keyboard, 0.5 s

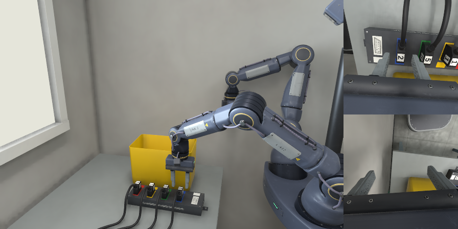R 293 398 1205, 0 100 0, -4 0 -100, 110. L 31 568 908, 0 100 0, -97 0 25, 46. Camera 673, 0 28 96, 100 1 0

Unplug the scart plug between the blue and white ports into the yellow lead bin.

L> f42 x40
